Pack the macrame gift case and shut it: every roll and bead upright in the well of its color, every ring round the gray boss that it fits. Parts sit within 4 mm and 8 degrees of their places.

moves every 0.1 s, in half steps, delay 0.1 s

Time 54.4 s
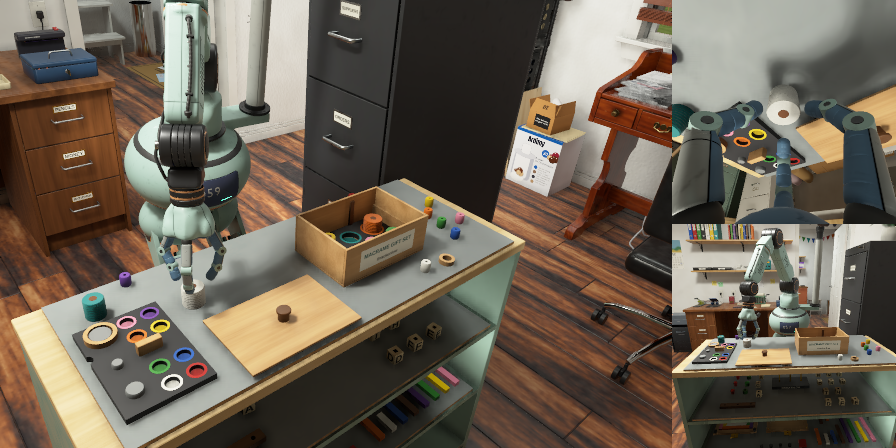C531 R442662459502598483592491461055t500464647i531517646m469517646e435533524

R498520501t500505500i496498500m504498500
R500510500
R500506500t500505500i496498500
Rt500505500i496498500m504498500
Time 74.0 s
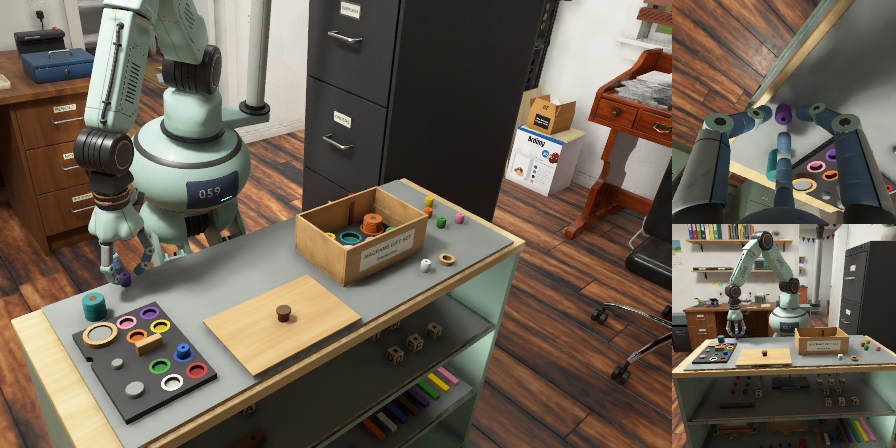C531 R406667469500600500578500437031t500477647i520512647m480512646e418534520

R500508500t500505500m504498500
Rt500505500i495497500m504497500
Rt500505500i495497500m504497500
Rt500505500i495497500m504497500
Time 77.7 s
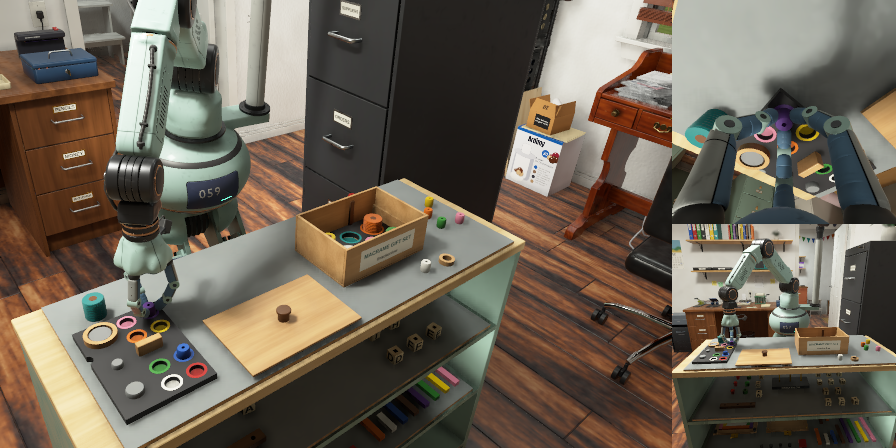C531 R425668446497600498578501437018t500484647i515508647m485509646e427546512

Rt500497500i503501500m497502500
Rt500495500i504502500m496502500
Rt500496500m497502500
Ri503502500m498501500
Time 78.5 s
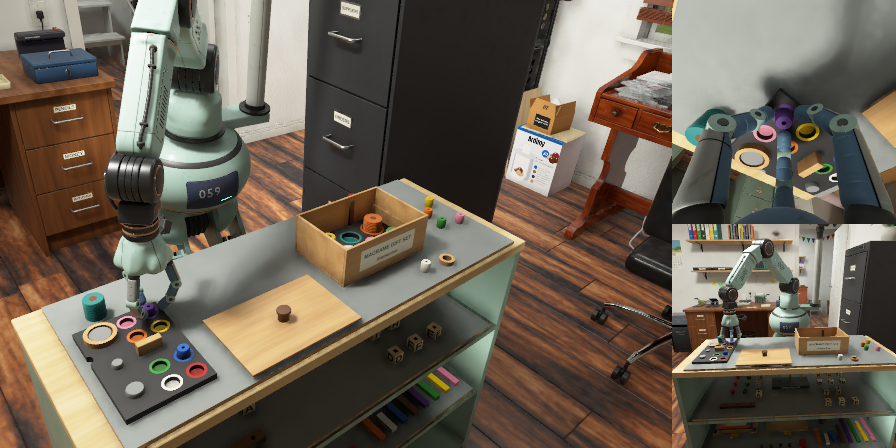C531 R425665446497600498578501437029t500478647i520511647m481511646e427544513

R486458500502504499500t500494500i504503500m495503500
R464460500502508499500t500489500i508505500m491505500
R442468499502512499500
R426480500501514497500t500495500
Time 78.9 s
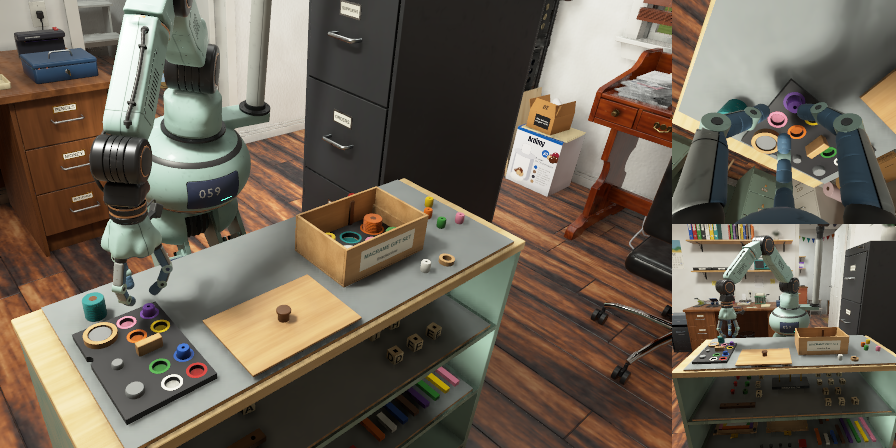C531 R419658446498600499575501434041t500471647i524514647m476514646e425541515

R419490500501516497500
R428500499502514499500
R447508499502510499500
R468512499
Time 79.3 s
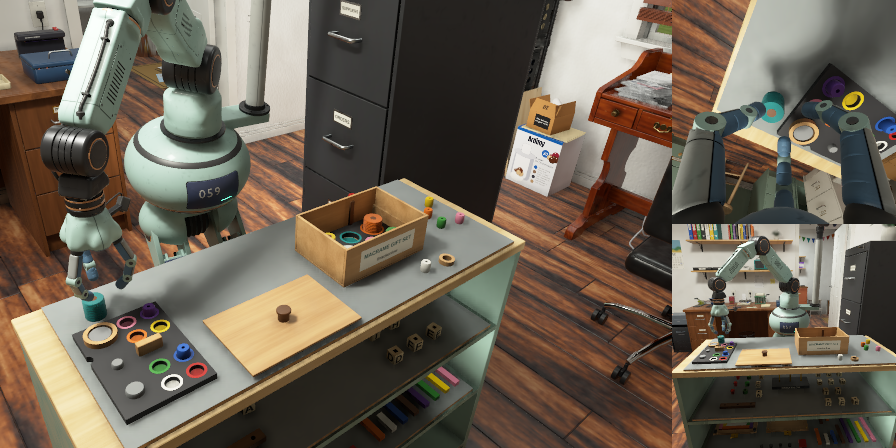C531 R402657446500600500567500426048t500468647i528516647m472516647e415541515

R486514500500502500500
R496510500
hold
hold
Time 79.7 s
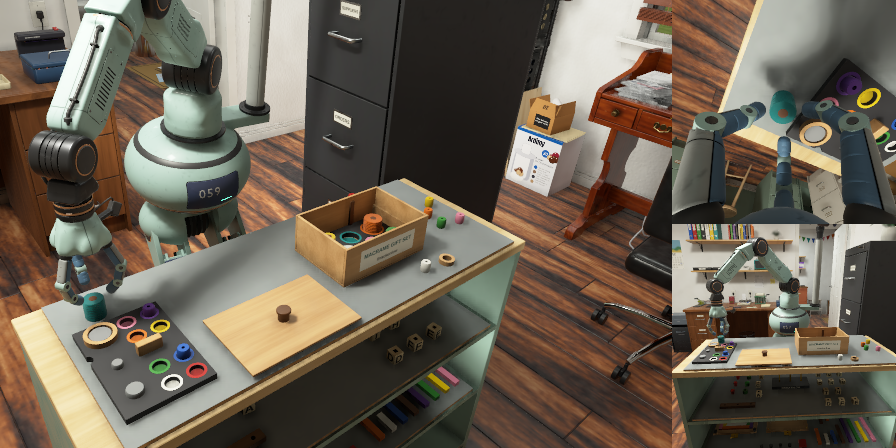C531 R400658446500600500566500425049t500468647i528516647m472516647e414542514

hold
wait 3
R500510500
R499522498
R499526498
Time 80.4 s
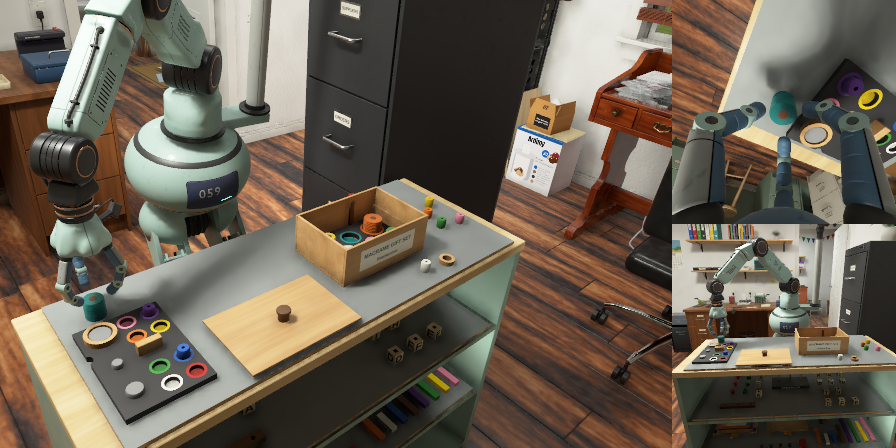C531 R400661446500600500566500425049t500468647i528516647m472516647e414543513

R500524500t500506500i495497500m504497500
R501516502
R500506500t500506500i495497500m504498500
R500502500t500506500i495497500m504498500
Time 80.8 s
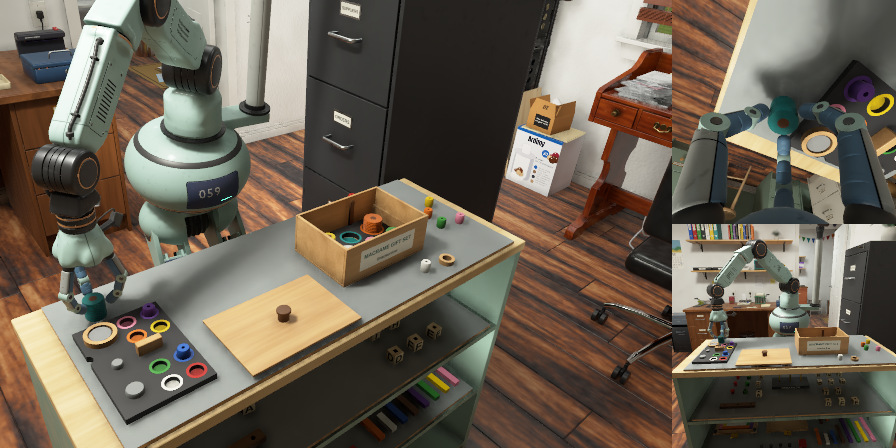C531 R400664446500600500566500425039t500473647i523513647m475514647e414545512

Rt500506500i495497500m504498500
Rt500501499i499499499m504498500
Rt500503499i495497498m503498499
Rt500507497i491495496m508495497
Rt500511496i487493494m510494495
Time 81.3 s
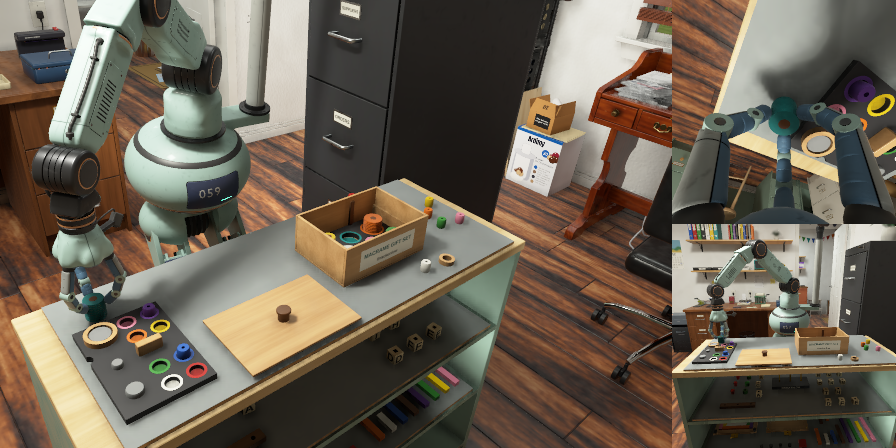C531 R400664446500600500566500425034t500476647i521512647m478513647e414545512

Rt500508497i490494496m508495496
hold
hold
R500488500500502500500i491494496
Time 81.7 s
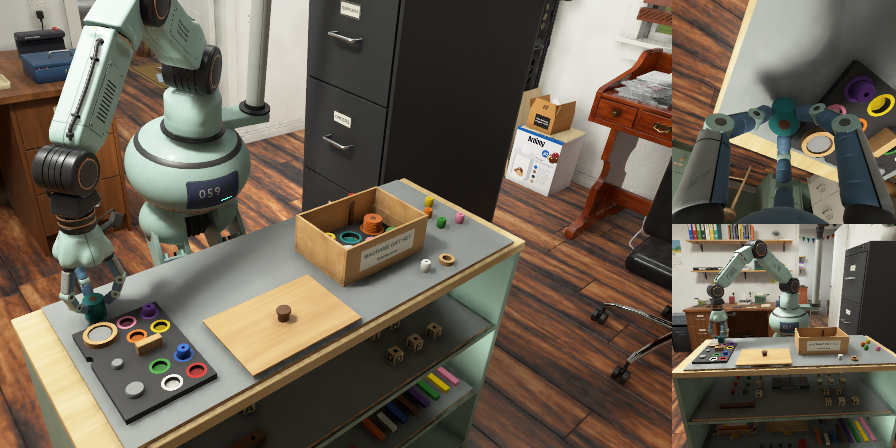C531 R400664446500600500566500425033t500476647i521512647m478513646e414545512

R503472501500504500500
R513454508500506500500
R529444519500510500500
R551442531500514500500
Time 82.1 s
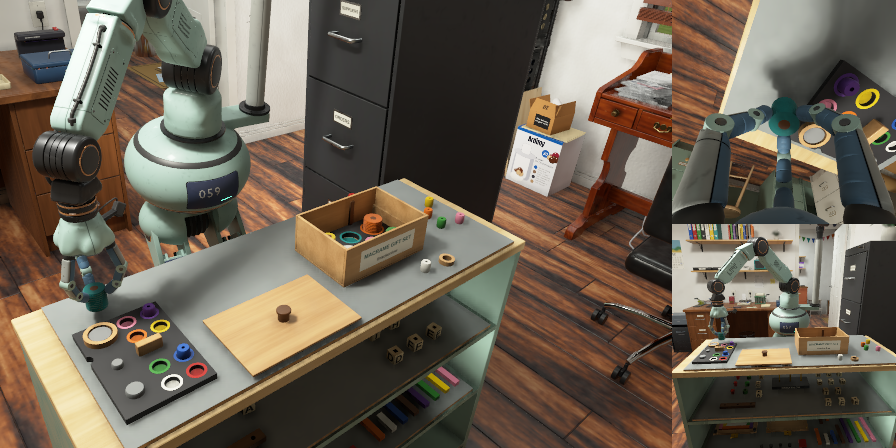C531 R403656448500600499563500422033t500476647i521512647m478513646e416539516

R568446542502518499500
R579456549502518499500
R586466552502520499500t500509496i489492495m510494496
R586474552502522499500t500510496i488492494m511494495
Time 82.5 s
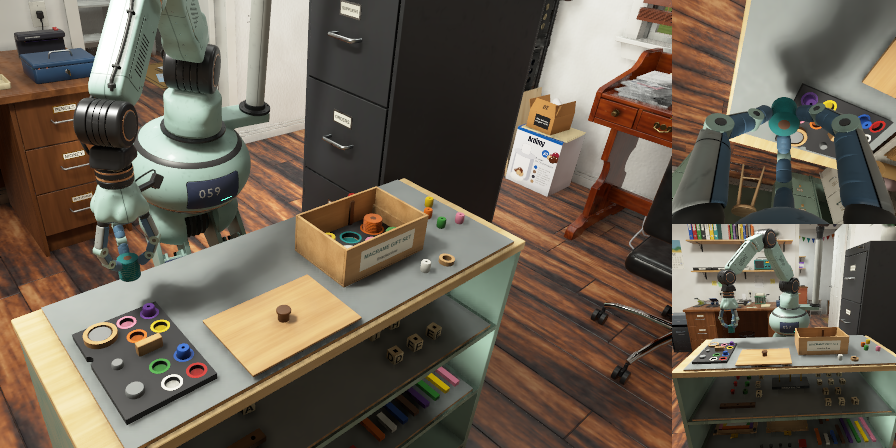C531 R420646458500600500551500414033t500476647i521512647m478513646e424529526

R589480552502522499500t500511496i488491494m512493495
R590484554500522500500
R590486554500522500500
R587486553502522499500
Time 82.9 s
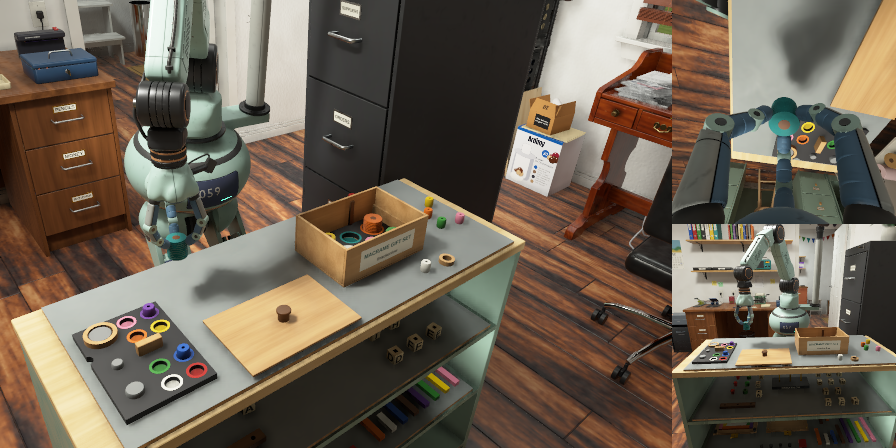C531 R439642469499600499536499407033t500476647i521512646m478513646e432522536

R587488553502524499500
R589486552502524499500
R590486554501524497500
R588488555501524497500
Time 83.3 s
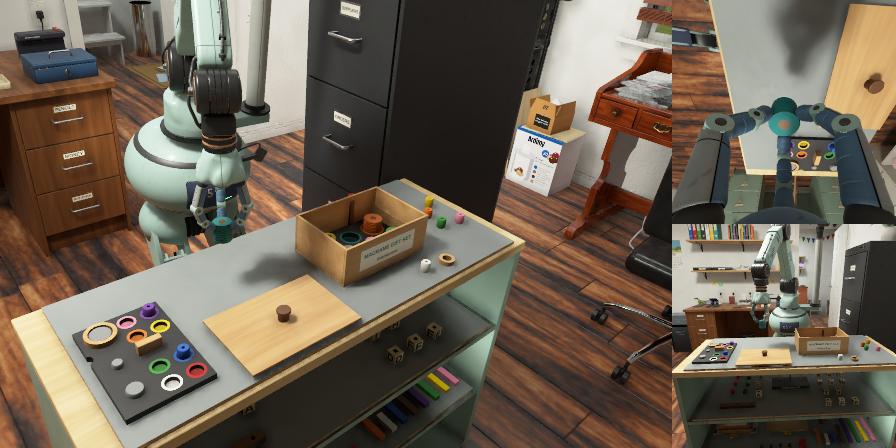C531 R458639481499600500519500402033t500476647i521512646m478513646e438519544

R588488555502524499500
R587488553502524499500
R589490552501524497500
R590492554501524497500
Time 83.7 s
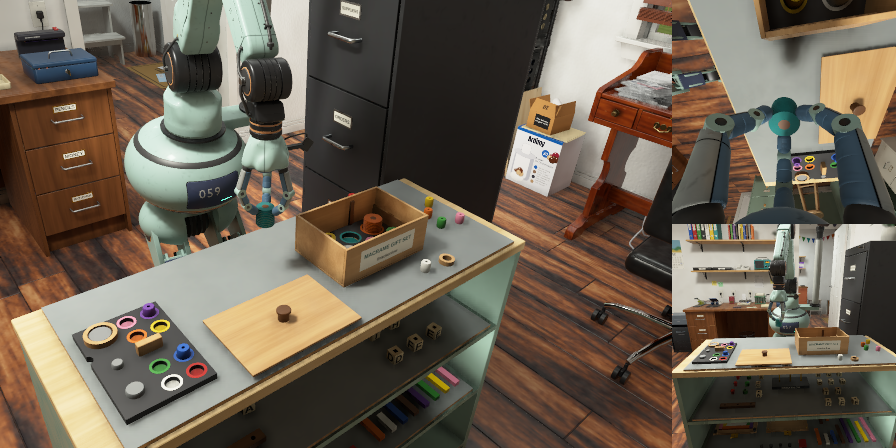C531 R478637493499600499501499400033t500476647i521512646m478513646e443517550

R590494554502522499500
R589498552502522499500
R589504552502522499500
R590512554501522497500
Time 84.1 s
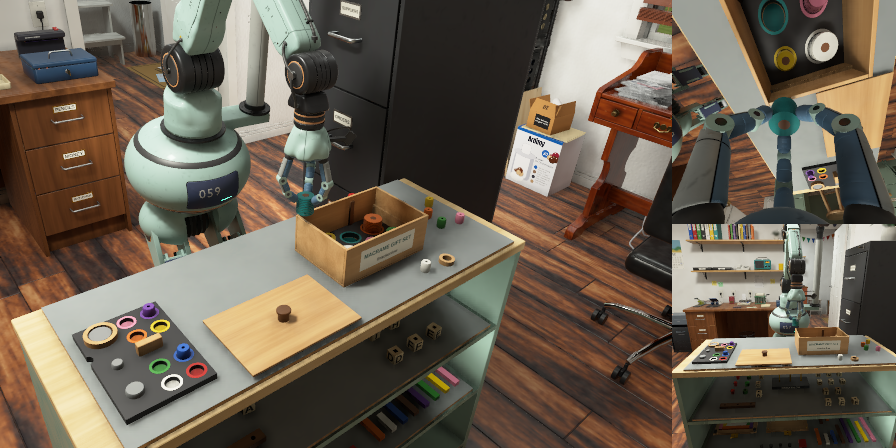C531 R497636504499600500484500401033t500476647i521512646m478513646e450518553

R584522553501520497500
R578536547502518499500
R569548541502516499500
R550554529501514497500
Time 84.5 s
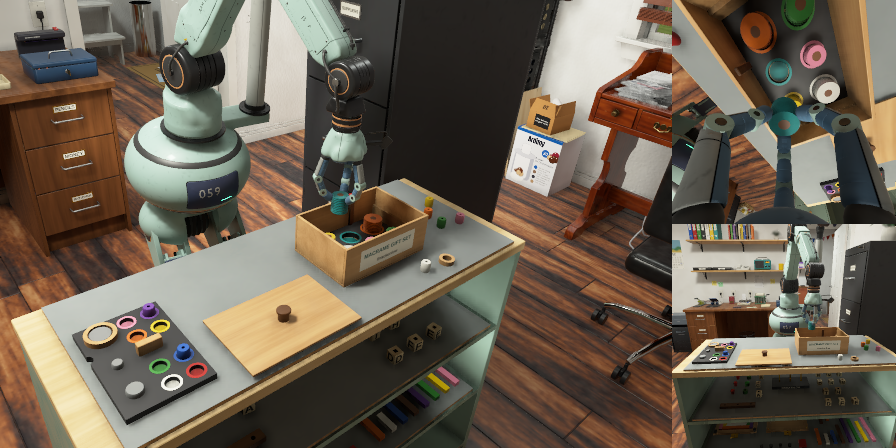C531 R514643515499600500470500405033t500476647i521512646m478513646e461523553

R525552517499510498500
R512540507500506500500
R504526502500504500500
R500512500
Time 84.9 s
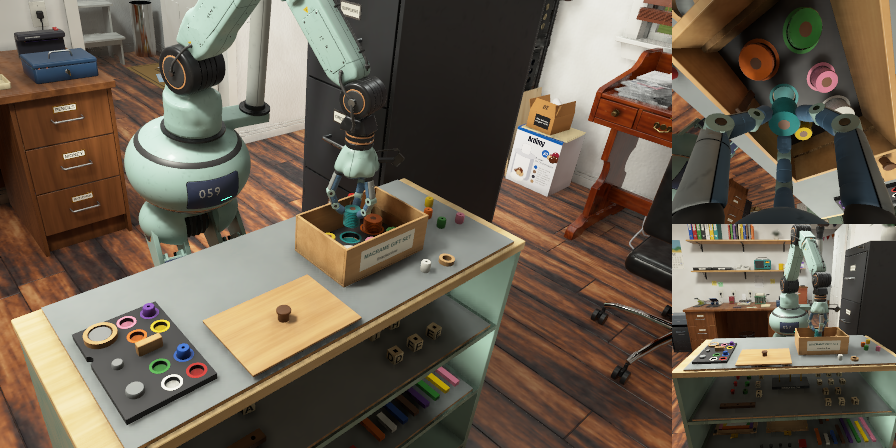C531 R518652517499600500465500406033t500476647i521512646m478513646e466528551

hold
hold
hold
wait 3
R500508500
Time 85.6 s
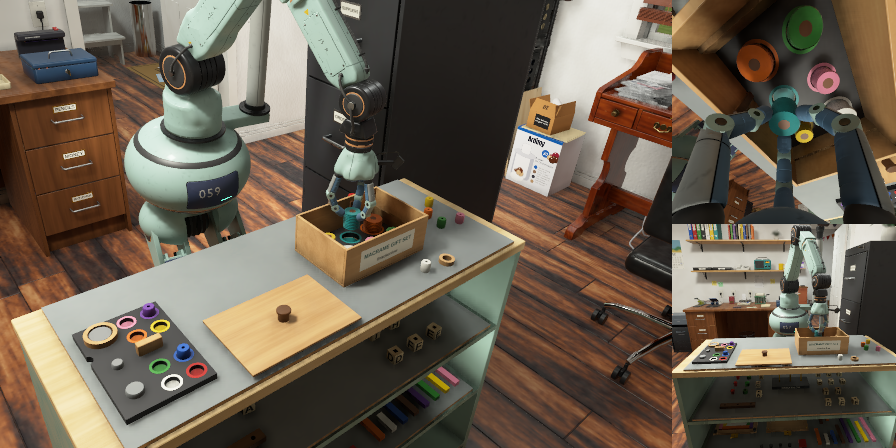C531 R518653517499600500465500406033t500476647i521512646m478513646e466528551

R500518500
R502528499
R500532500
R500528500
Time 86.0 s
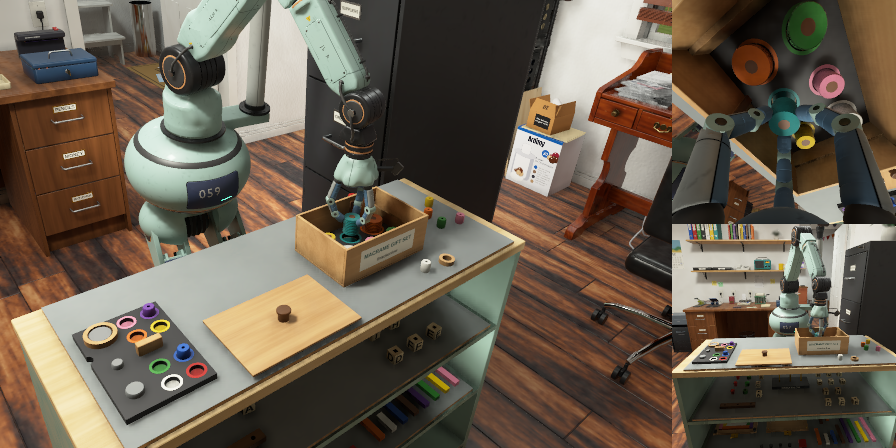C531 R518658517499600500465500406033t500476647i521512646m478513646e469531549

R500524500
R500518500i488492495m511492495
R500516500t500508497i491494496m508494496
R500512500t500503499i497498499m503498499
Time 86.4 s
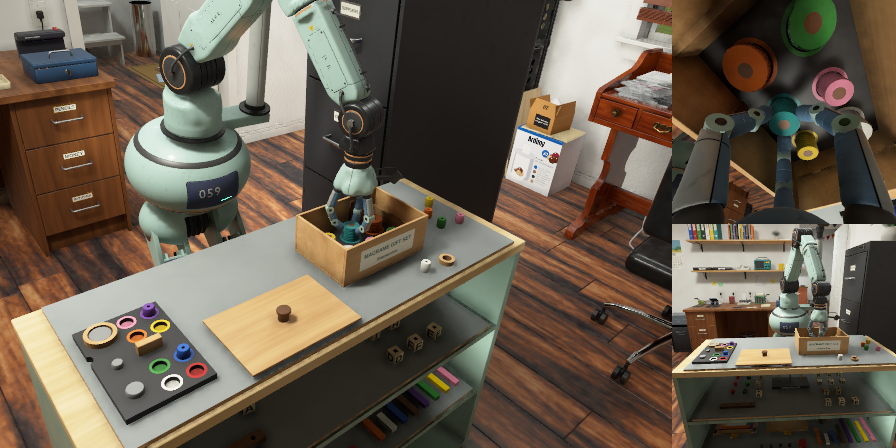C531 R518662517499600500465500406033t500476647i521512647m478513646e471533547

Rt500499500i501500500m499501500
R500502500t500497500i503501500m497502500
Rt500495500i504502500m496502500
Rt500494500i505503500m495503500
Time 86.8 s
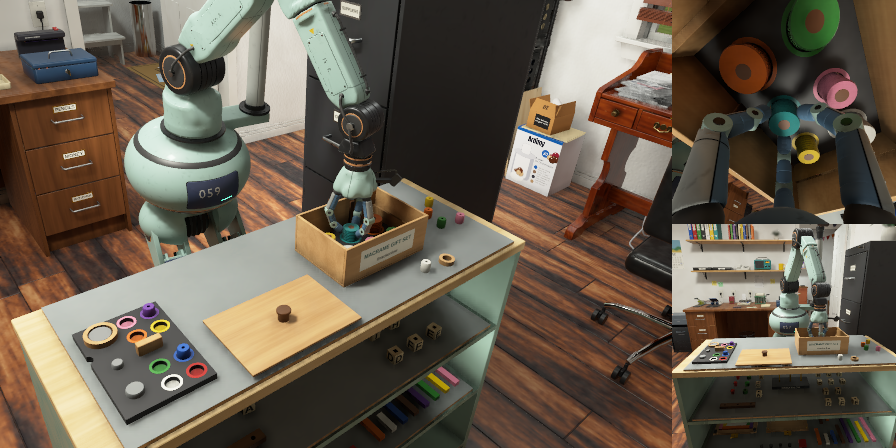C531 R518663517499600500465500406039t500473647i524513647m475514646e471533547

Rt500496500i503502500m498501500
R500496500
R500486500
R501474502
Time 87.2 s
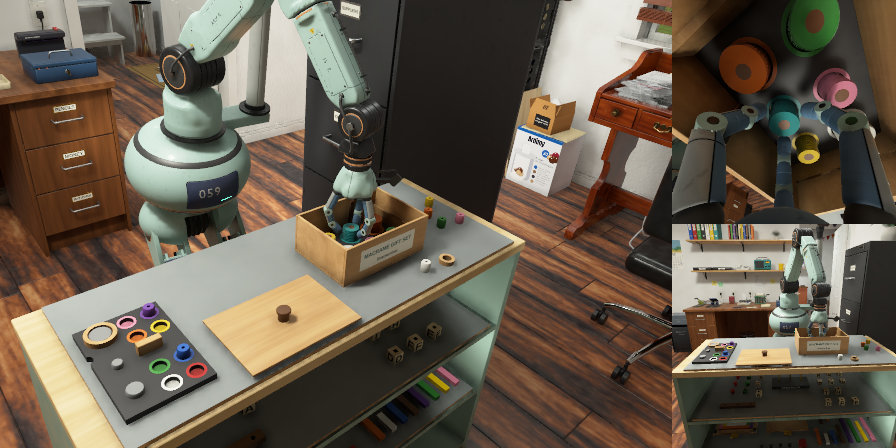C531 R518662517500600500465500406046t500469647i527515647m473516646e471533548

R505456504502498499500
R514442510502494499500t500505500i495498500m503498501
R531438523500490500500
R552440536500488500500t500505500i495498500m504498500
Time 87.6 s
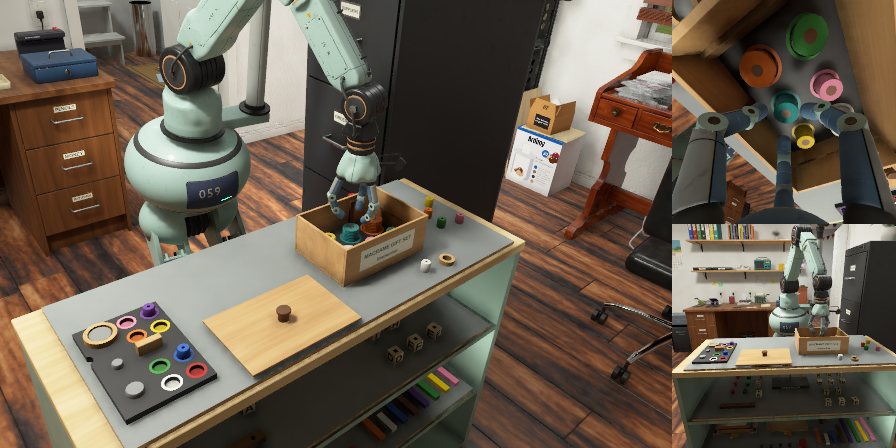C531 R522651520500600500469500405040t500473647i524514647m475515647e467528552

R567454547500488500500t500502499i498499499
R578466554500486500500t500505498i494496497m507496497
R583478558500484500500t500502499i497498499m503498499
R586488559500484500500t500505499i494496498m506497498
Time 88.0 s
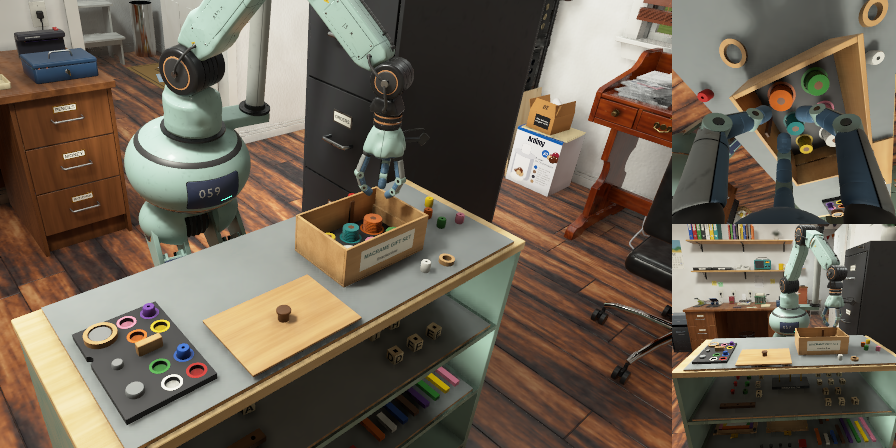C531 R537643531500600500479500402029t500477645i519511645m480512645e472529558

R584498560500484500500t500506498i492495497m508495497
R584506560502484499500t500498501i503502501m498501501
R583518558502484499500
R577532553500486500500i507504503m494503503
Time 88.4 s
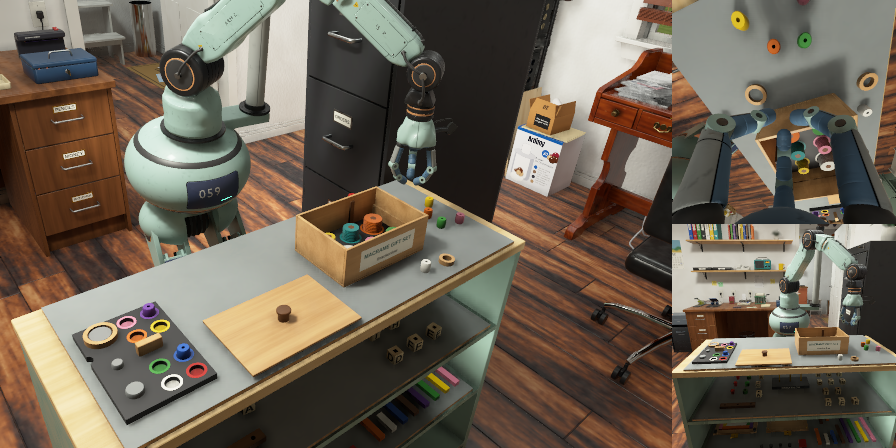C531 R556644544499600500491500400027t500478646i518510645m482511645e483537563

R564552544499486498500
R549566535501488497500
R530566521501490497500
R517558511502492499500
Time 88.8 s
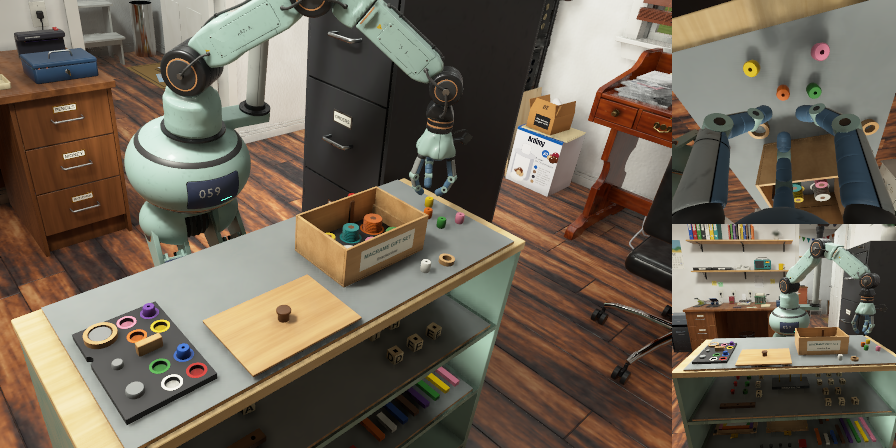C531 R567657551500600500500500400032t500476646i521512646m479512647e494548565

R507540503
R500526500500498500500
R499512498499498498500
R500504500
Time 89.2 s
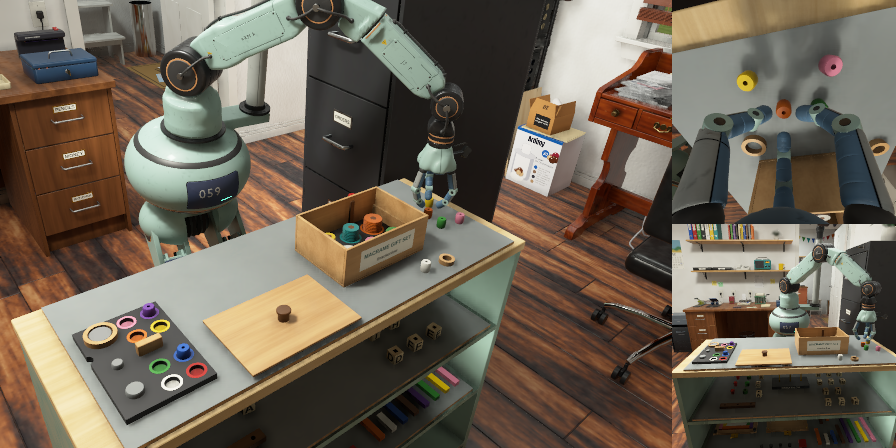C531 R567663552500600500502500400032t500476646i521512646m479512647e496552565

R500500500
hold
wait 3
R500510500
R500520500
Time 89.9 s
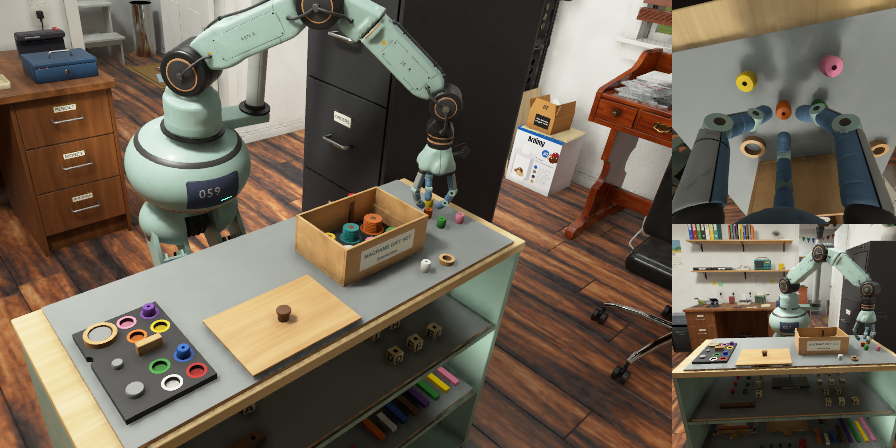C531 R567663552500600500502500400032t500476646i521512646m479512647e496552565

R500526500
R500524500t500504500i496498500m505497500
R500516500
R500508500t500504500i496497500m505497500
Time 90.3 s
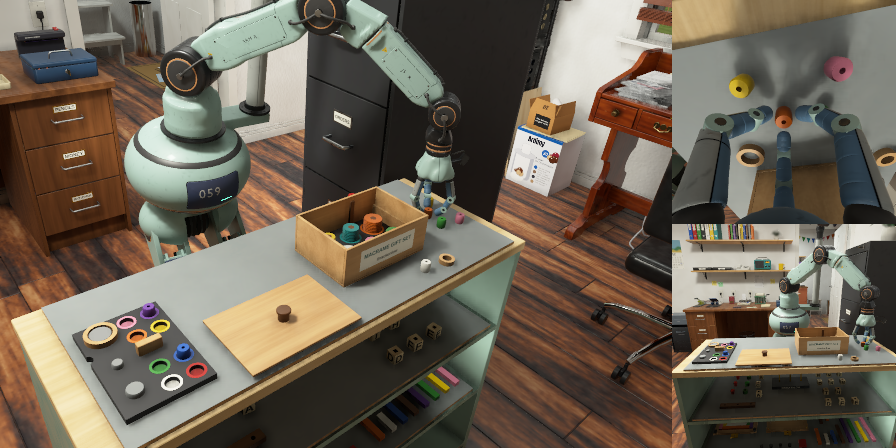C531 R567669552500600500502500400027t500479646i519511647m482510647e497555565

Rt500504500i496497500m505497500
Rt500504500i496497500m505497500
Rt500504500i496498500m505497500
Rt500501499i497499498m503498498
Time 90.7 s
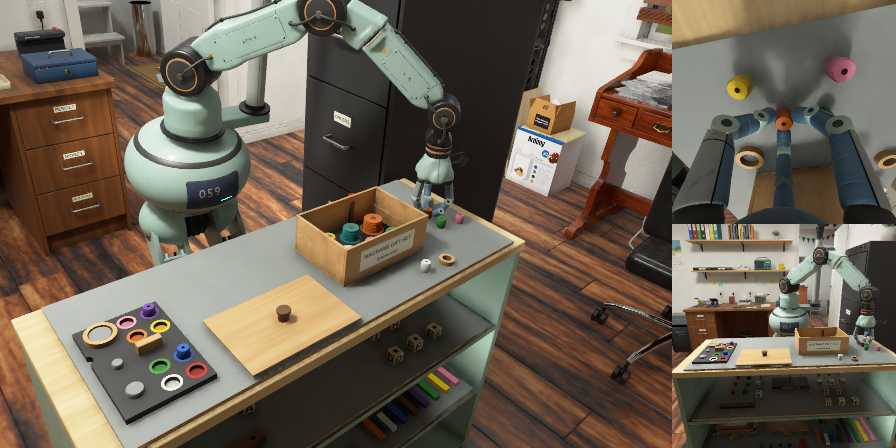C531 R567669552500600500502500400019t500482647i516509647m485508648e497555565

Rt500505497i493496496m508496495
Rt500508496i488493494m512493493
Rt500509496i488493494m513493493
hold
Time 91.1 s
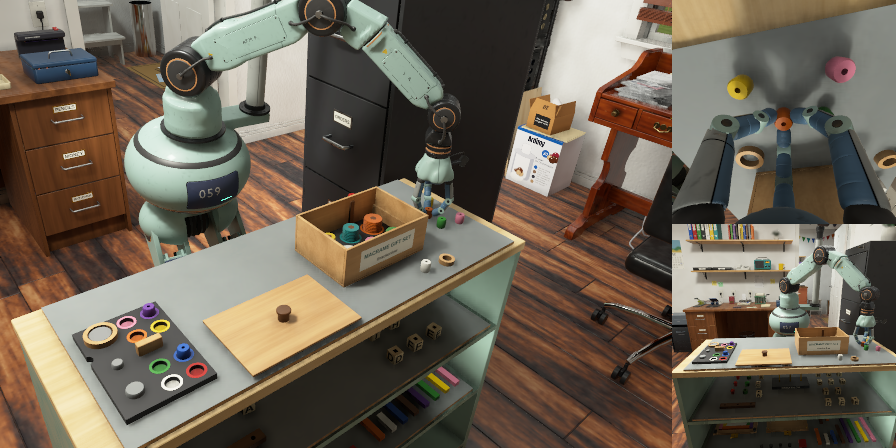C531 R567669552500600500502500400017t500482646i515508646m487507646e498555565

Rt500509496
hold
R500498500
R500486500
R500472500
R500450500
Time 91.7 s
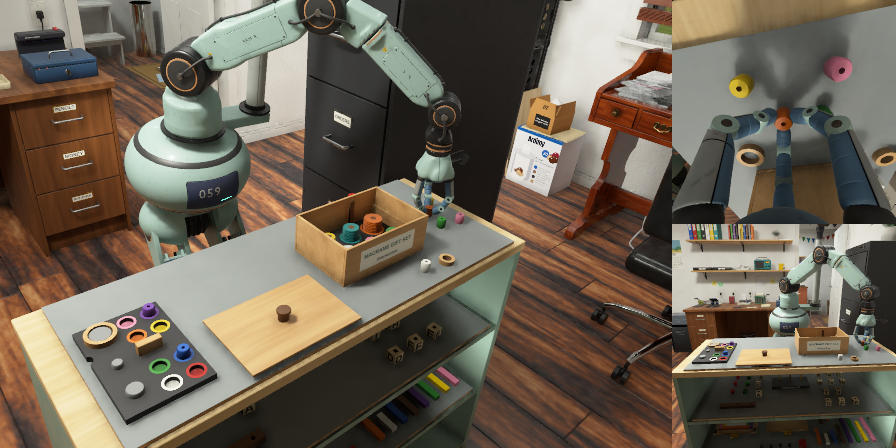C531 R567667552500600500502500400017t500483646i515508646m487507646e497554565

R497432499
R490420492500498500500
R480422484501496502500
R462430467501496502500
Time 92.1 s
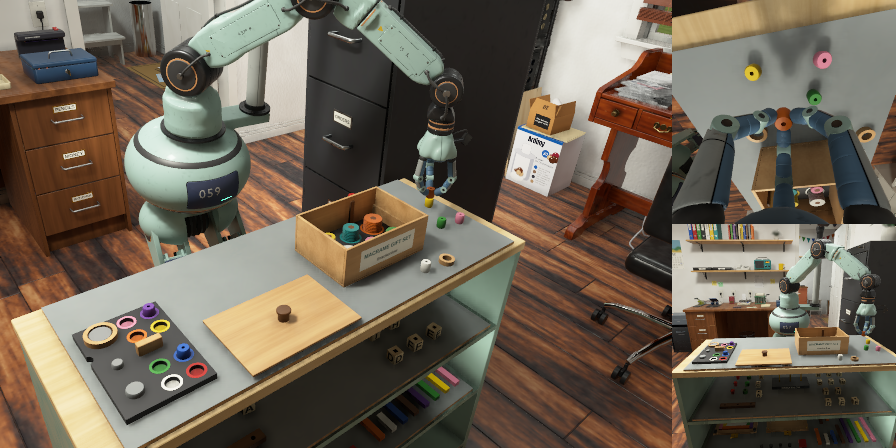C531 R565650550500600500504500400017t500483646i515508646m487507646e491544565

R444444450500494500500
R430458440500494500500
R422470434498494501500
R418482432499492503500
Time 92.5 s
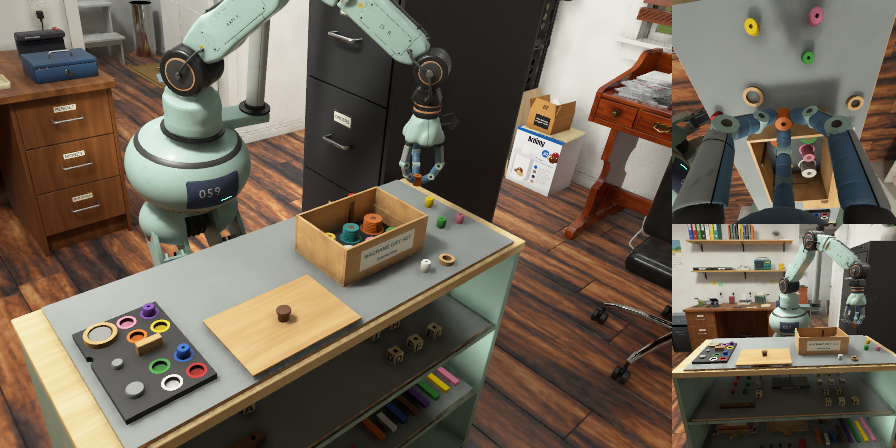C531 R551640538501600500508500400017t500483646i515508646m487507646e479533561

R419490431501492502500
R420496432500492500500
R419500431498492501500
R419502431499492503500
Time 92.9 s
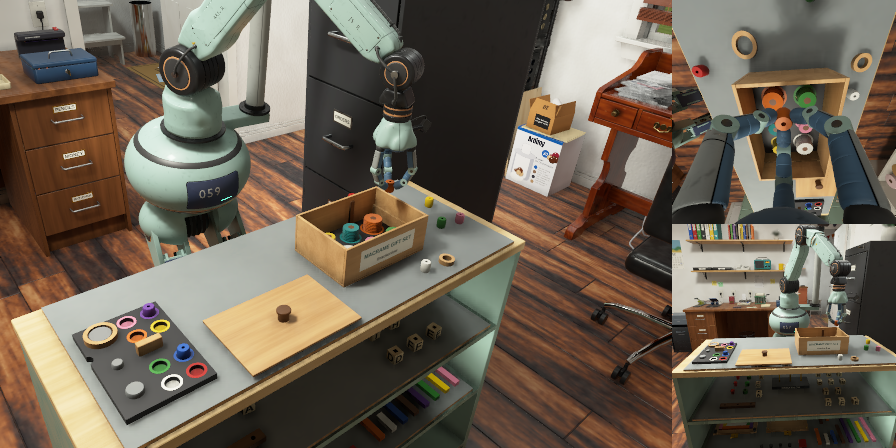C531 R533639523501600500514500401017t500483646i515508646m487507646e468527555

R420504432499492503500
R418504432498492501500m511493494
R417504430498492501500
R418506429498490501500
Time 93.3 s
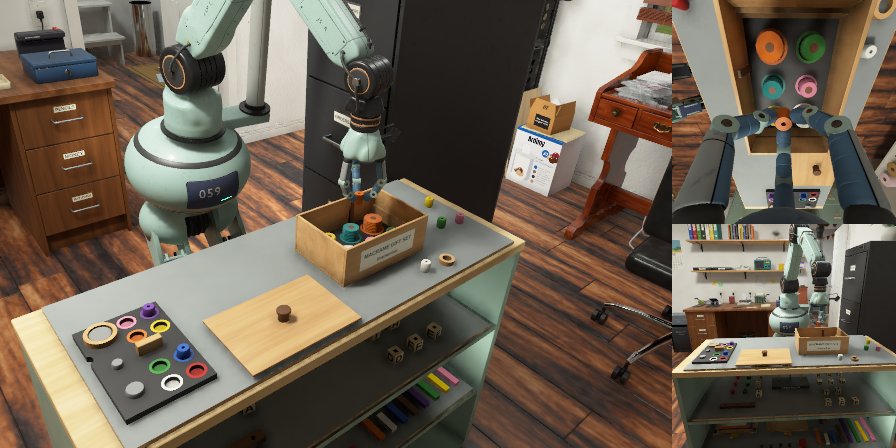C531 R516640508500600500521500402017t500483646i514508646m486507646e460524551

R418506429498490501500
R420504432500492500500
R419506433500492500500
R417506430499490503500
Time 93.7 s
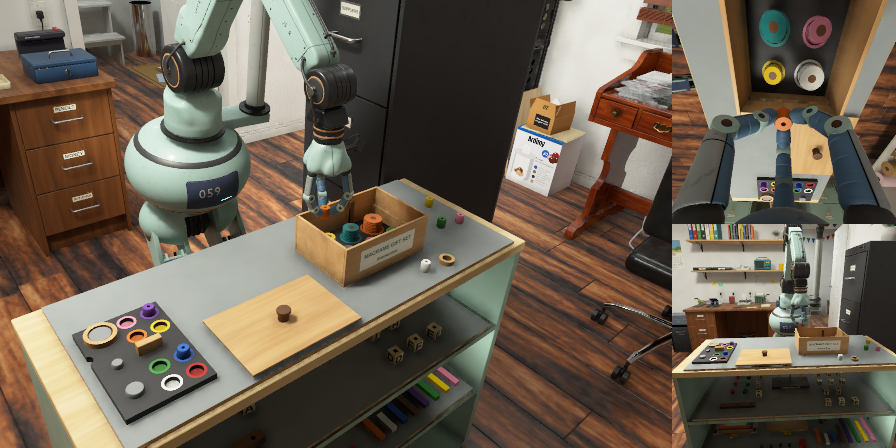C531 R498641493501600500527500404017t500483646i514508646m486507646e453523545

R419504431499490503500
R419504431498492501500
R419506431498492501500
R419506431498492501500
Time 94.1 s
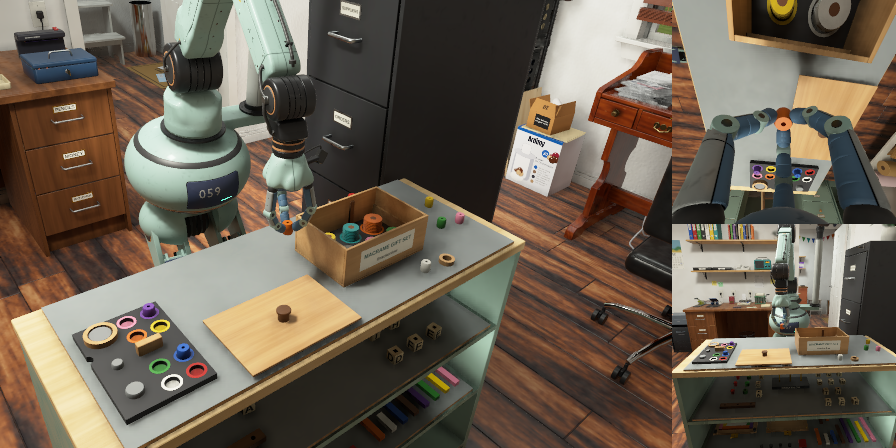C531 R482642480500600500533500406017t500483646i514508646m486507646e449525540

R417506430498492501500
R418504432498490501500
R418506432498490501500
R419506431498492501500
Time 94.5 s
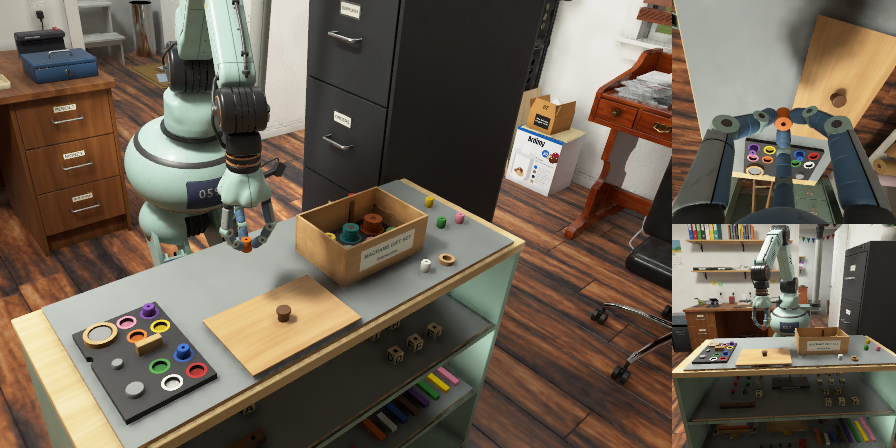C531 R462643463500600500541500409017t500483646i514508646m486507646e441529530

R419506431501492502500
R419508431501492502500
R420510432498494501500
R419516431498494501500
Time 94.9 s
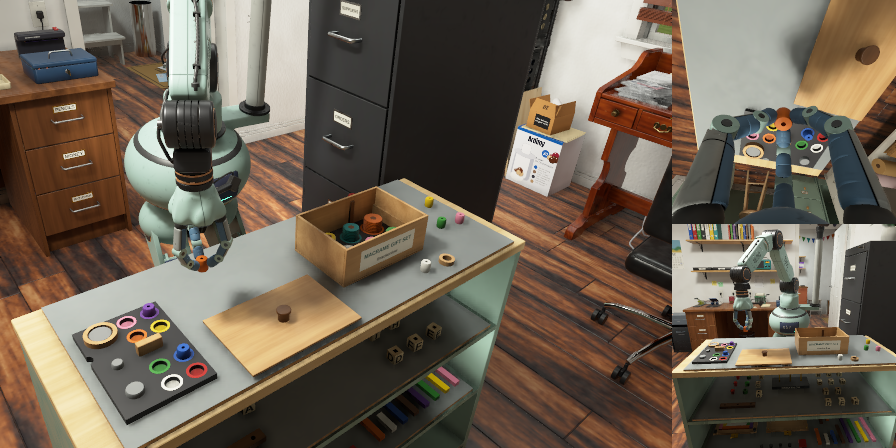C531 R444645448500600501545501411017t500483646i514508646m486507646e434536521

R422522434498492501500
R425536436498492501500
R434544443498494501500
R448550457498496501500
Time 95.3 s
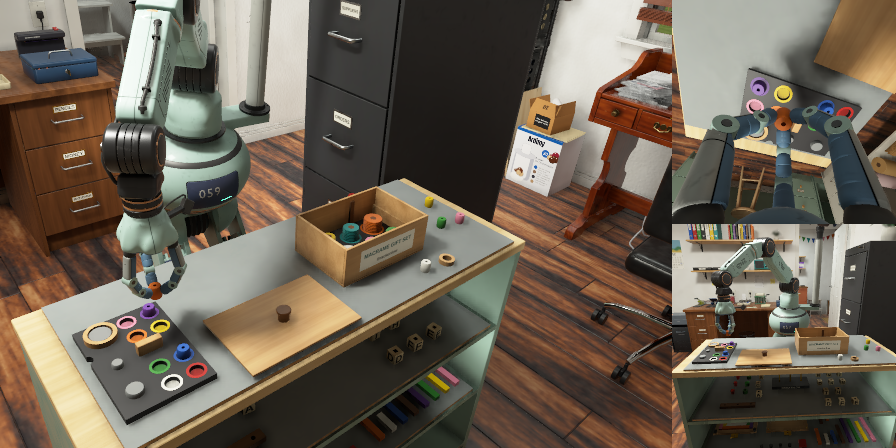C531 R430651435500600501550501413017t500483646i514508646m486507646e428544513

R469550475
R487540487498498501500
R498526497i489492494
R500512500
